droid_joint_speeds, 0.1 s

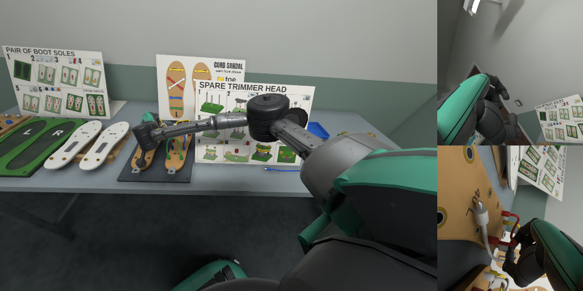R joints 87 23 -101 84 12 -74 34, 666 -110 64, 48 -70 -53, 84 53 7, 0, tips 18 40 106, 19 52 109, 7 45 63, -10 44 55, -22 42 50. L joints 100 45 -26 115 44 -97 35, 476 232 586, 76 0 -66, -66 0 -76, 15, tips 17 -25 107, 17 -68 108, 7 -43 75, -10 -40 66, -21 -39 60. Torso joints 248. Base. Head -30 38. Camera 126 -44 454, 60 -40 -70, -50 -86 6

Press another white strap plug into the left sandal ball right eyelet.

[-0.03, -0.02, -0.01, 0.00, -0.03, -0.01, 0.03, 1.00, 0.000, 0.000, 0.000, 0.000, 0.000, 0.000, 0.000, 0.000, 0.000, 0.000, 0.000, 0.000, 0.000, 0.000, 0.000, 0.00, 0.00, 0.00, 0.00, 0.00, 0.00, 0.00, 0.84, 0.000, 0.000, 0.000, 0.000, 0.000, 0.000, 0.000, 0.000, 0.000, 0.000, 0.000, 0.000, 0.000, 0.000, 0.000, 0.000, 0.000, 0.000, 0.00, 0.00, 0.00]
